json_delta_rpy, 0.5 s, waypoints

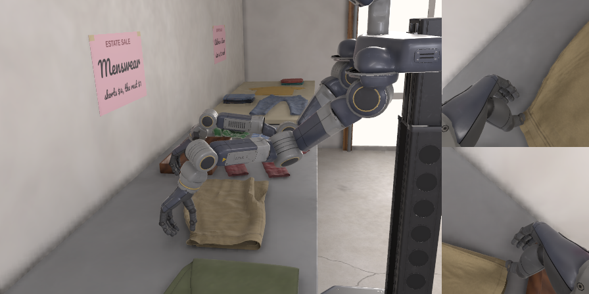R 701 -126 808, -1 0 -100, 100 -2 -1, 35, tips 15 22 124, 21 72 125, 4 72 125, -12 73 122, -27 74 109. L 585 302 806, -18 1 -98, -98 8 19, 35, tips 15 -22 124, 21 -72 125, 4 -72 126, -12 -73 122, -28 -74 109. Base. Camera 279 1279 1357, 18 -94 -30, -98 -17 -5

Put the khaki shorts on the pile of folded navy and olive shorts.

{"right": {"position": {"x": -5.4, "y": 9.0, "z": 63.8}, "rotation": {"roll": -0.3, "pitch": -5.3, "yaw": 6.2}, "thumb": {"thumb_x": 0.1, "thumb_y": -0.6, "thumb_z": 0.0}, "index": {"index_x": 0.0, "index_y": -0.3, "index_z": 0.0}, "middle": {"middle_x": 0.0, "middle_y": -0.5, "middle_z": 0.0}, "ring": {"ring_x": 0.0, "ring_y": -0.4, "ring_z": 0.0}, "little": {"little_x": 0.0, "little_y": 0.6, "little_z": 0.0}}, "left": {"position": {"x": 12.6, "y": -14.2, "z": 57.5}, "rotation": {"roll": -0.7, "pitch": -10.6, "yaw": -10.7}, "thumb": {"thumb_x": 0.2, "thumb_y": -0.3, "thumb_z": 0.0}, "index": {"index_x": 0.0, "index_y": 0.4, "index_z": 0.0}, "middle": {"middle_x": 0.0, "middle_y": 0.4, "middle_z": 0.0}, "ring": {"ring_x": 0.0, "ring_y": 0.4, "ring_z": 0.0}, "little": {"little_x": 0.1, "little_y": 0.3, "little_z": 0.0}}, "base": {"forward": -0.3, "left": 0.0, "turn_left": 0.0}}
